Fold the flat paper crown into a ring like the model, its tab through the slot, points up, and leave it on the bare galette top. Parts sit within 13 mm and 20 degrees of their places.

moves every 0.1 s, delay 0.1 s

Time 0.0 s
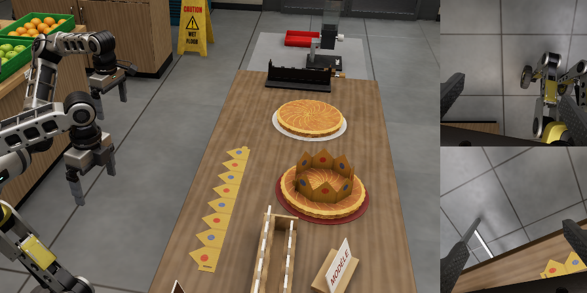C534 R426671458500600500542500591110e360636438 L417672556500600500458500409110e361638597

hold
R500499500 L500499500
R500495500e500495500 L500495500e500495500
R500490500e500489500 L500489500e500489500
R500485500e500484500 L500485500e500484500
R500481500e500481500 L500481500e500481500
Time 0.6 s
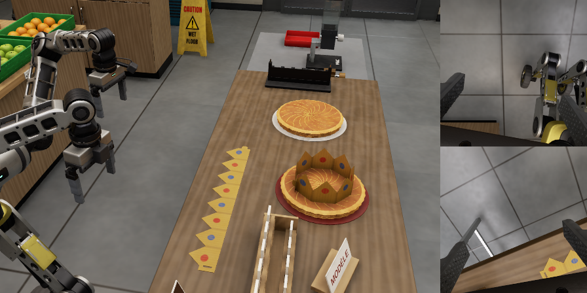C534 R426667458500600500542500591110e360632438 L417669556500600500458500409110e361634597

R500476500e501480501 L500477500e500479499
R500474500e502481503 L500474500e500478498
R500478501e501481502 L500477500e500479499
R500481500e500480500 L500481500e500480500
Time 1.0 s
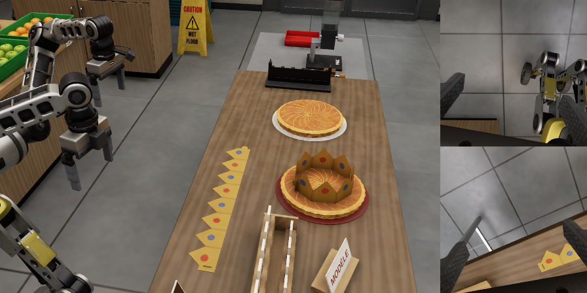C534 R426657458500600500541500591110e361623439 L417658556500600500458500409110e361624596

R500480500e500480500 L500481500e500481501
R500479500e500480500 L500480500e500480500
R500481500e500480499 L500481500e500480500
R500481500e500480500 L500480500e500480500
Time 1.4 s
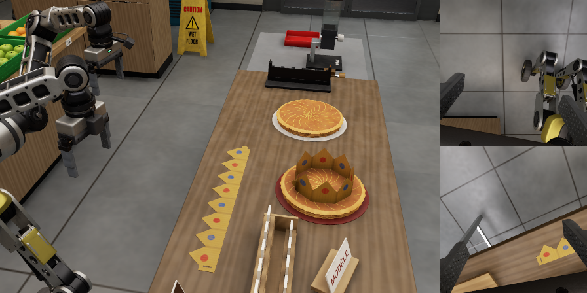C534 R426649458500600500541500591110e361617439 L417650556500600500458500409110e361618596

R500481500e500480500 L500480500e500481500
R500481500e500480500 L500481500e500481500
R500480500e500481500 L500481500e500480500
R500480500e500480500 L500481500e500481500
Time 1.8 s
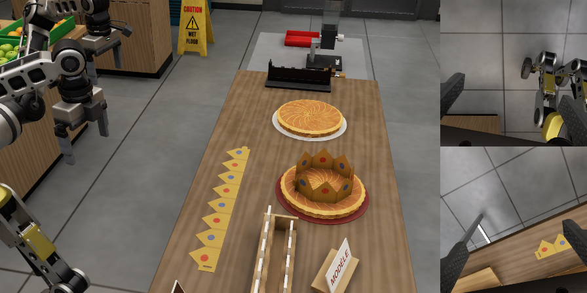C534 R426640458500600500541500591110e361608439 L417642556500600500458500409110e361609596

R500480500e500480500 L500480500e500480500
R500480500e500480500 L500480500e500480500
R500480500e500480500 L500480500e500480500
R500481500e500480500 L500481500e500480500
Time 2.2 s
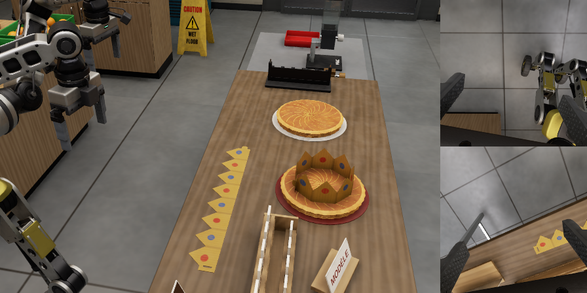C534 R426631458500600500542500591110e361599439 L417633556500600500458500409110e361600596

R500482500e500480499 L500482500e500481501
R500481500e500480500 L500480500e500481500
R500481500e500481500 L500481500e500481500
R500481500e500481500 L500481500e500481500
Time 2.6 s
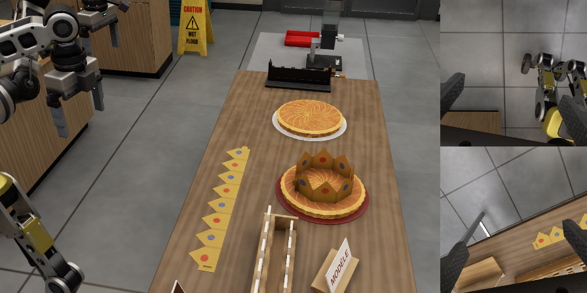C534 R426623458500600500542500591110e361590438 L417624556500600500458500409110e361592596

R500482500e500481499 L500482500e500481501
R500485500e499480498 L500485500e500482502
R500490500e499482497 L500490500e500486502
R500494500e499490498 L500495500e500492501
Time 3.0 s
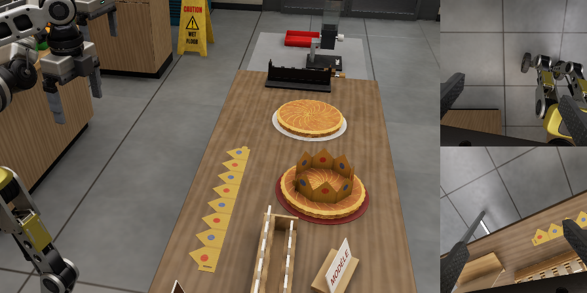C534 R426615458500600500541500591110e360580438 L417616556500600500458500409110e361582597

hold
hold
hold
L500500501
L499501503499500500500
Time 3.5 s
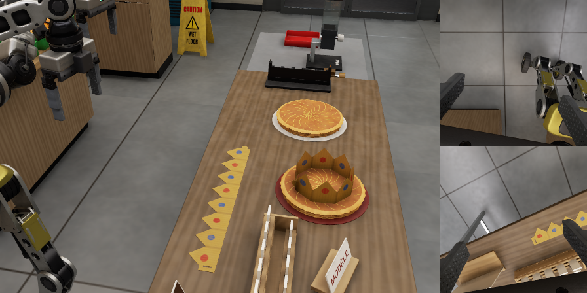C534 R426614458500600500541500591110e360579438 L417615556500600500458500409110e361582597

L499503506498501500500
L498506509497502501500
L498509511496502501500e496514512
L497512513495503501500e495516513
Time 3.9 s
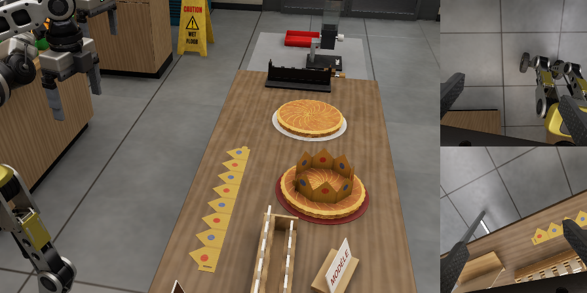C534 R426614458500600500541500591110e360579438 L416617558499600497457497410110e360585600

L497514513494504501500
L497517512494506501500
L497520510494508501500
L497522507493509501500
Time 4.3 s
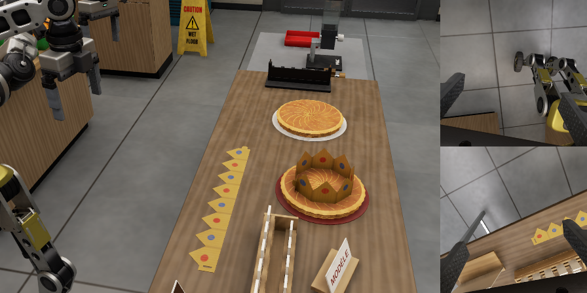C534 R426614459500600500541500591110e360579438 L415625565497599487450488414110e359597608

L498524503492511501500e505533515
L499525499493513501500e510536514
L499526494493515500500e513535511
L500525490494517499500e516533508
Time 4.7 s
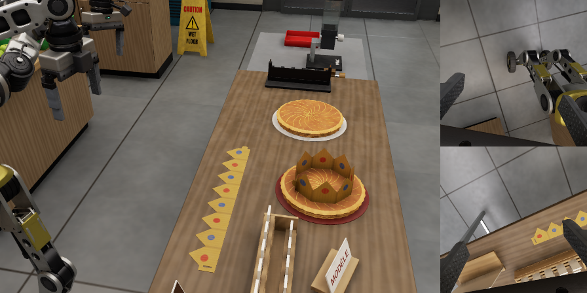C534 R426614458500600500542500591110e360579438 L414634565493597478438479425110e361608613

L500523485495519499500e520532505
L501522481496521498500e524529501
L502519478497523497500e528526498
L501516476498523496500e530522495
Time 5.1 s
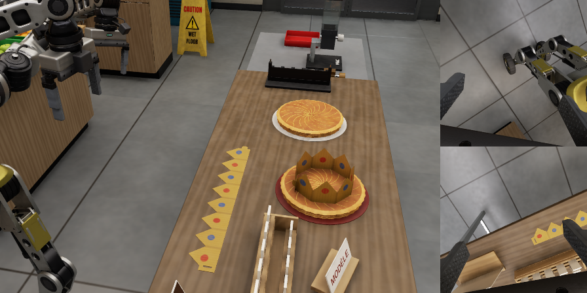C534 R426614458500600500542500591110e360579438 L414645559488595472419475448110e369622615

L500513476499523496500e529516493
L500510476500523495500e528510492
L500507477502523494500e528506490
L499505479503522493500
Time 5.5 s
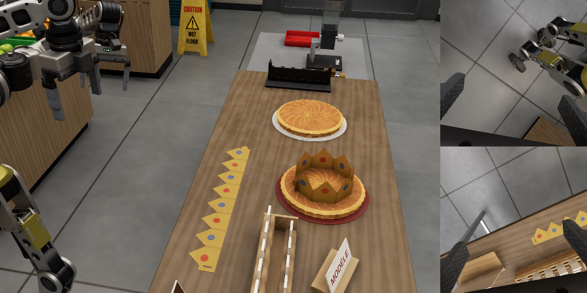C534 R426614458500600500542500591110e360579438 L414651549485596476404480480110e382630612

L499504481504521493500
Re500499500 L499503483505519493500e522496488
L500501486505517493500e518492488
L500500488506517492500e516490489
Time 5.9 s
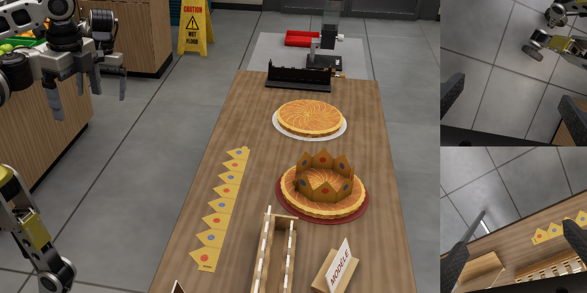C534 R426614458500600500542500591110e360579438 L414653540488598486401490510110e393630607

L500500491506514494500e513489490
L500499493505511495500
L500499495504509496500
L500500496503507497500
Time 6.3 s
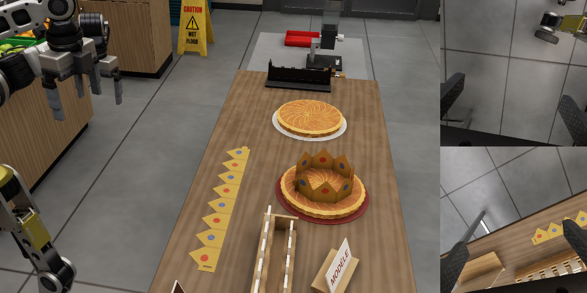C534 R426614458500600500541500591110e360579438 L414652536496600496405498531110e399625602

L500499498502504498500e502493497
L500499499501502499500
R500500500 L500500500500501499500
hold
